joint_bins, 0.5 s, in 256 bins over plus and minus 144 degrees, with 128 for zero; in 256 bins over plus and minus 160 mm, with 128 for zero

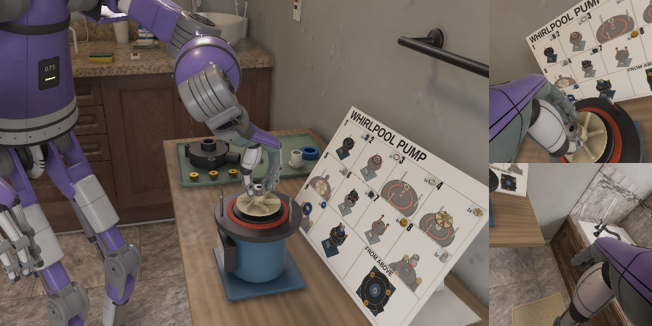R joints 16 28 25 131 36 -94 1, 392 -345 222, 0 0 -100, 100 0 0, 96, tips 15 -12 123, 21 106 124, 4 106 125, -13 107 122. L joints 91 -4 -78 51 36 -110 124, 579 27 198, 0 0 -100, -25 -97 0, 25, tips 15 -25 124, 24 -65 126, 6 -66 125, -10 -40 66. Torso joints 469. Base. Camera 921 -576 596, -47 76 -45, 85 53 1

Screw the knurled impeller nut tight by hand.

128 128 128 128 128 128 128 255 128 128 128 128 128 128 128 128 128 128 128 128 131 136 118 143 133 136 121 34 128 125 128 128 130 128 128 130 128 128 128 129 128 128 128 128
